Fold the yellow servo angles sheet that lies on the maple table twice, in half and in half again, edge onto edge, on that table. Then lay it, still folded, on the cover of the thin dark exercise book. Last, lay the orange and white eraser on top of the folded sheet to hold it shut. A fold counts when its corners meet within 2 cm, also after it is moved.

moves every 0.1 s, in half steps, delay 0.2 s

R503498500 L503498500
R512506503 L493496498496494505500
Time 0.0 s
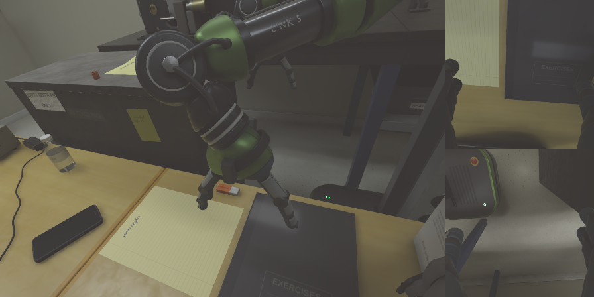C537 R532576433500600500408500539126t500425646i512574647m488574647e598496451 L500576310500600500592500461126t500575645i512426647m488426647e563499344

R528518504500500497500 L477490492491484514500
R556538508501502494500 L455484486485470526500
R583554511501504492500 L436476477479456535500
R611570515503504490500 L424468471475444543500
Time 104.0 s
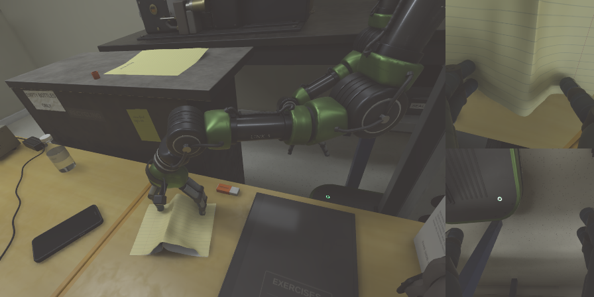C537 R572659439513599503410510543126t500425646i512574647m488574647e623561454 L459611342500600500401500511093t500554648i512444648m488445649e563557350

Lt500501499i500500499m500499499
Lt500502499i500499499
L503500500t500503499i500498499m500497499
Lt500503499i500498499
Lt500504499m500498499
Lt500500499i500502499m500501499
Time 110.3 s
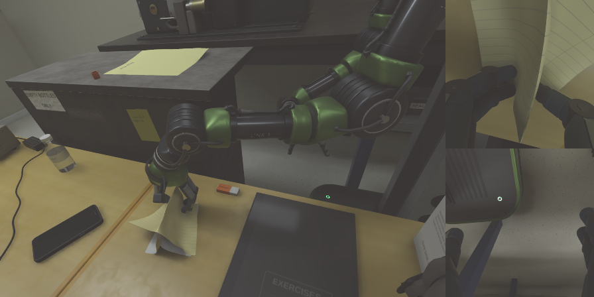C537 R572659439513599503410510543126t500425646i512574647m488574647e623561454 L460610342501600500401501511003t500510642i512489645m488489644e563557350

Lt500500501i500501500m500501500
Lt500502502i500500501
Lt500502502i500499501m500499501
L501496502t500502501
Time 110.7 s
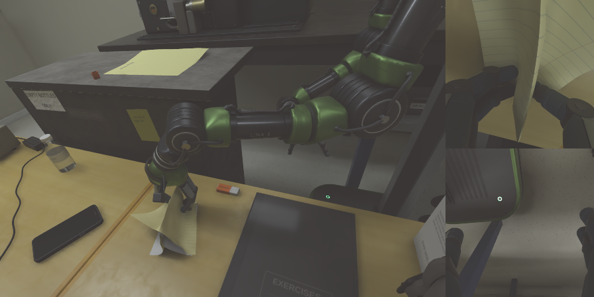C537 R572659439513599503410510543126t500425646i512574647m488574647e623561454 L460609342501600500401501511002t500509643i512490645m488490645e563557350

L501494502
Lm500501500
L502492499t500499500m500501500
L502492499
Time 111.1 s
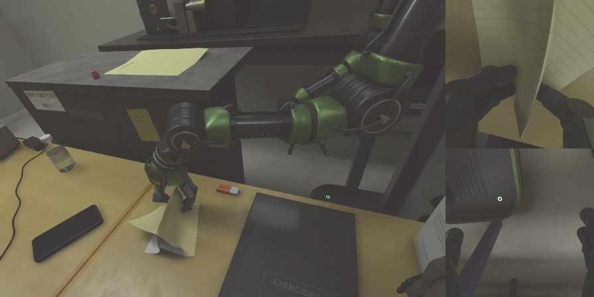C537 R572659439513599503410510543126t500425646i512574647m488574647e623561454 L460609342501600500401501511006t500512644i512489645m488489646e562557350

L502490499
L503490500
L503490500i500501500
L503488500
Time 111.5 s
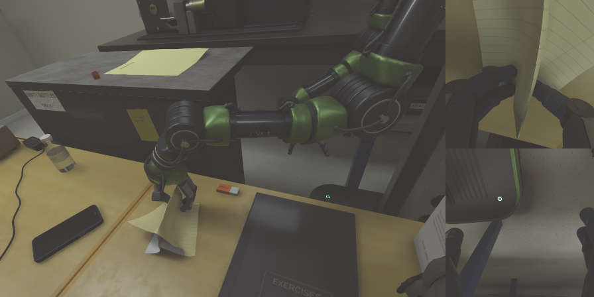C537 R572659439513599503410510543126t500425646i512574647m488574647e623561454 L460608341501600500401501511005t500511644i512489645m488490646e562557350

L503488500
L501486502
L501484502
L501482502
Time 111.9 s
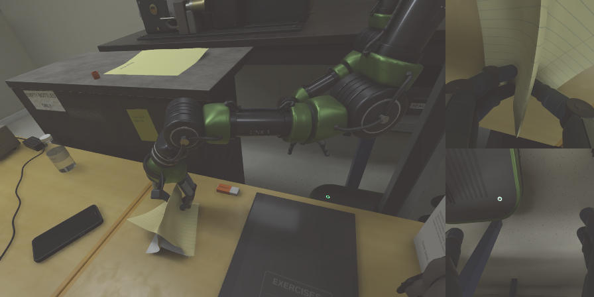C537 R572659439513599503410510543126t500425646i512574647m488574647e623561454 L460606341501600500401501511005t500511644i512489646m488490646e562557350

L503480500
L503478500
L503476500
L503474500
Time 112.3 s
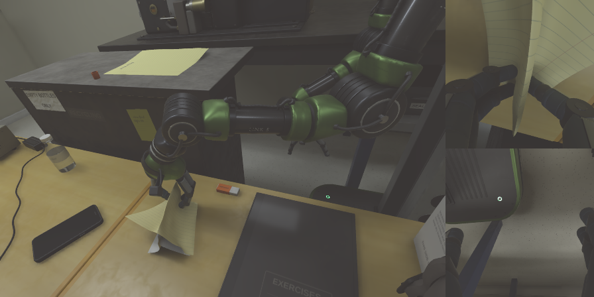C537 R572659439513599503410510543126t500425646i512574647m488574647e623561454 L460604342501600500401501511005t500511644i512489646m488490646e562557350

L501474502
L503476500
L501482502
hold
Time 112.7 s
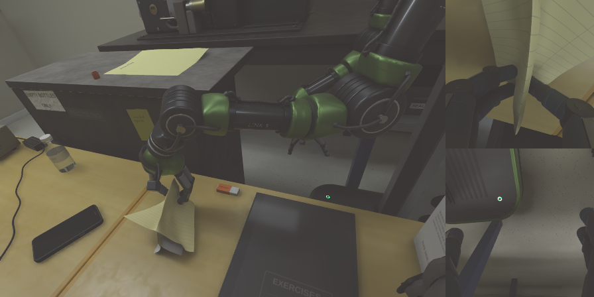C537 R572659439513599503410510543126t500425646i512574647m488574647e623561454 L460600342501600500401501511005t500511644i512489646m488490646e562557350

hold
hold
hold
hold
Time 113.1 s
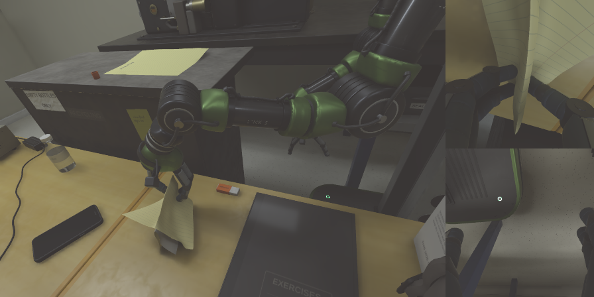C537 R572659439513599503410510543126t500425646i512574647m488574647e623561454 L460598342501600500401501511005t500511644i512489646m488490646e561557350

L505490494497508490500
L508480487495514479500
L510472480492520469500
L512470479491522464500
L513470478492524462500
L515472477490524460500
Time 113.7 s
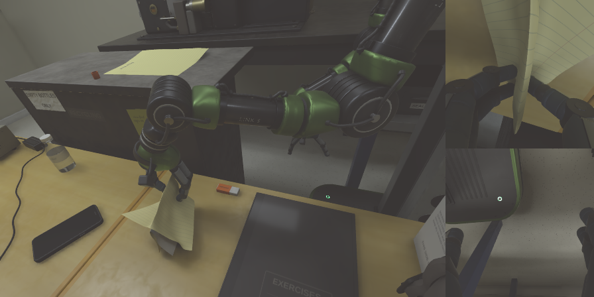C537 R572659439513599503410510543126t500425646i512574647m488574647e623561454 L461596339512599497402513518005t500511644i512489646m488490646e554554349

L515474474489524461500
L517478473485524463500
L519482469481524464500
L522486466478526467500
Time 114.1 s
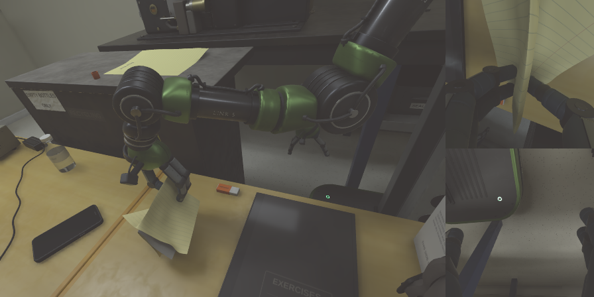C537 R572659439513599503410510543126t500425646i512574647m488574647e623561454 L463592335533594488411535530005t500511644i512489646m488490646e544549347

L524488465476526468500
L525492464476526468500
L525492464476524468500
L525494464475524466500
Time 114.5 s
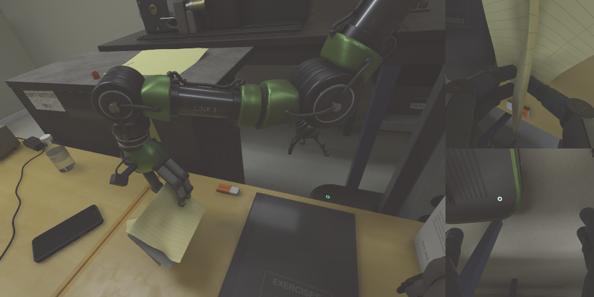C537 R572659439513599503410510543126t500425646i512574647m488574647e623561454 L467590329547583471425555536005t500511644i512489646m488490646e539546348

L525494464475524466500
L525494464475524466500
L527496463476524468500
L527496463476526468500
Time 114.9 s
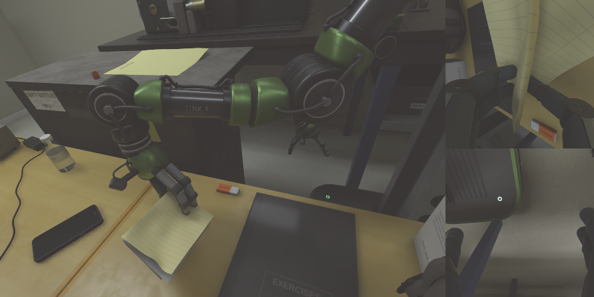C537 R572659439513599503410510543126t500425646i512574647m488574647e623561454 L471588322557568453443573536005t500511644i512489646m488490646e535544349

L527496463476526468500
L525496464475526469500
L523500468476524468500
L518506477477522469500
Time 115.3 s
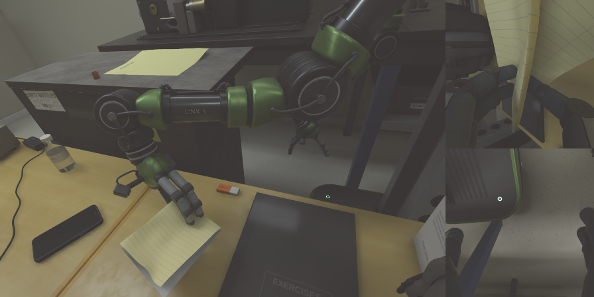C537 R572659439513599503410510543126t500425646i512574647m488574647e623561454 L475588315560549437463587532004t500511644i512489646m488490646e535544350

L505520496485516479500
L491534514
L481536529
L475532536501502502500
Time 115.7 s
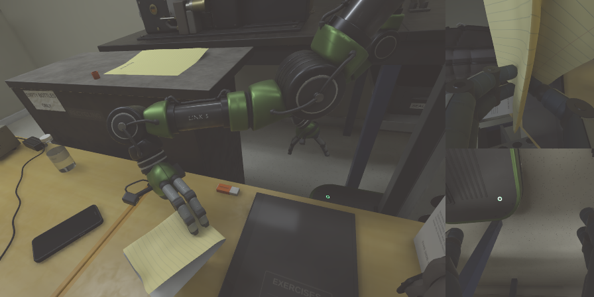C537 R572659439513599503410510543126t500425646i512574647m488574647e623561454 L477589312558532425480595525004t500511644i512489646m488490646e534543352

L472528540504500505500
L472524540506500505500
L476524538510500507500
L479522533512500509500
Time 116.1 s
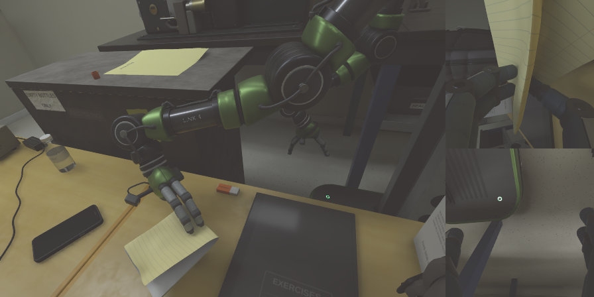C537 R572659439513599503410510543126t500425646i512574647m488574647e623561454 L473595317557532425480595526004t500511644i512489646m488490646e527538354

L487516522
hold
L498500504502500503500
hold
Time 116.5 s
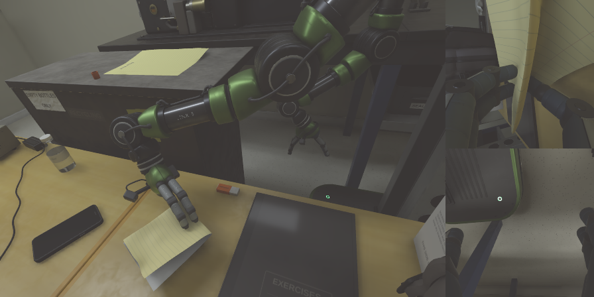C537 R572659439513599503410510543126t500425646i512574647m488574647e623561454 L469599322556538426477592530004t500511644i512489646m488490646e525535355

L503498500
hold
L502492493496500505500
L503482480492498516500
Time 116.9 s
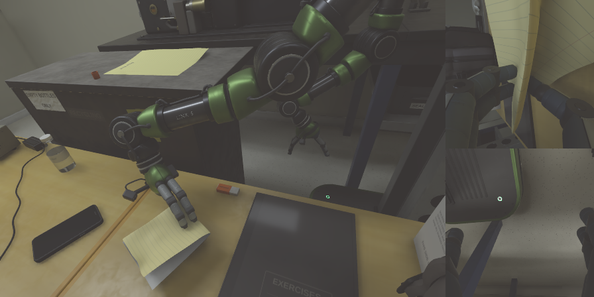C537 R572659439513599503410510543126t500425646i512574647m488574647e623561454 L469599322556539427476592531004t500511644i512489646m488490646e525536355

L504472465485496526500
L505466456481494534500
L507470452476496538500
L508478454474496539500
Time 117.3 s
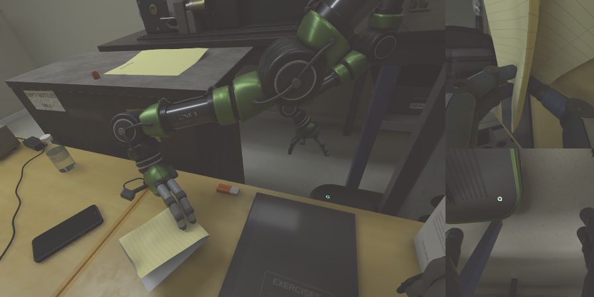C537 R572659439513599503410510543126t500425646i512574647m488574647e623561454 L469597319553541426467591526004t500511644i512489646m488490646e531541354

L511488457474498539500
L513496461474500539500
L516502461474500539500
L516504461474500539500
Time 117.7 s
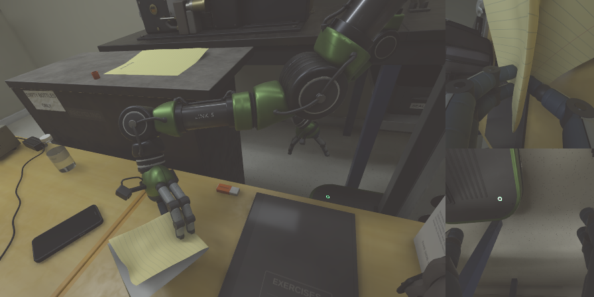C537 R572659439513599503410510543126t500425646i512574647m488574647e623561454 L470594311546541421447584513004t500511644i512489646m488490646e541548353

L514506462474500539500
L512510466474500539500
L506518478478500534500
L498530491485500523500
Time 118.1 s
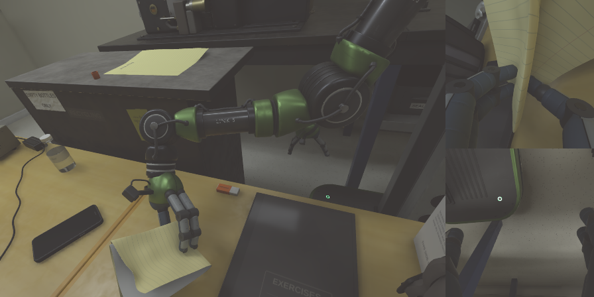C537 R572659439513599503410510543126t500425646i512574647m488574647e623561454 L471595304537538415429571501004t500511644i512489646m488490646e550553353

L489538508
L481540519499504506500
L477534527502506503500
L477528529504508505500
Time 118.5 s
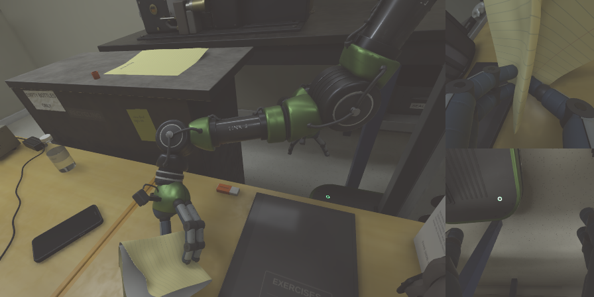C537 R572659439513599503410510543126t500425646i512574647m488574647e623561454 L471600303533536412421561496004t500511644i512489646m488490646e551553353

L477524532508510507500
L478522531510512510500
L480522527514516512500
L485520523514518512500
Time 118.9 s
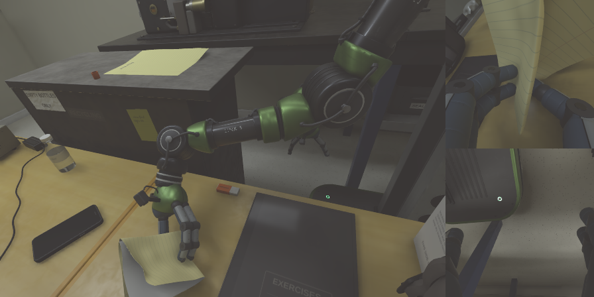C537 R572659439513599503410510543126t500425646i512574647m488574647e623561454 L466605308527539412419559501004t500511644i512489646m488490646e549552354

L489516518511516512500
hold
hold
L501500502501502502500
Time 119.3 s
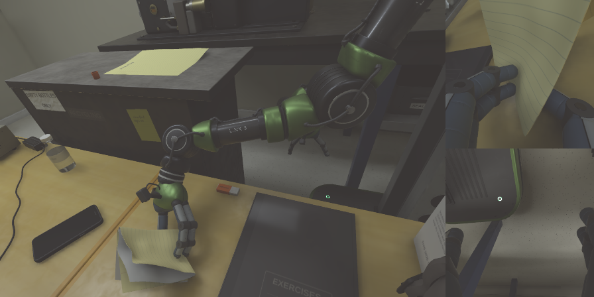C537 R572659439513599503410510543126t500425646i512574647m488574647e623561454 L463609311517546413416553512004t500511644i512489646m488490646e553554355

hold
L503498500
hold
hold
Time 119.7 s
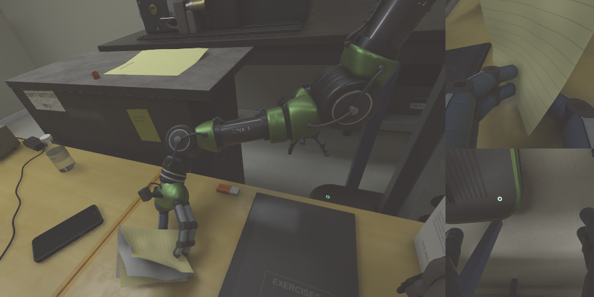C537 R572659439513599503410510543126t500425646i512574647m488574647e623561454 L463609312515547413416552514004t500511644i512489646m488490646e554554355

L503498500510500490500
L500496500520502483500t500499500i500501500m500501500
L498496501529504476500
L498496501534504472500t500498500m500502500
L498496501536504468500t500498499i500501500
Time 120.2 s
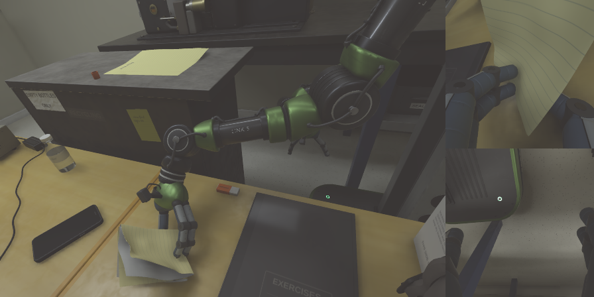C537 R572659439513599503410510543126t500425646i512574647m488574647e623561454 L463609312517552416419556518004t500511644i512490645m488490646e552554354

L500496500538504467500
L498496501538502467500t500498499i500502500m500502499
L500496500539502469500
L498496501537502470500
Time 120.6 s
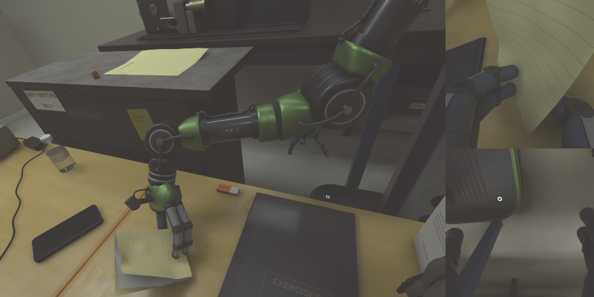C537 R572659439513599503410510543126t500425646i512574647m488574647e623561454 L463609312526564427431565532003t500510644i512490645m488490646e545550351

L499496498537500470500
L498496501536500471500
L500498500534500475500
L502498499534502492500
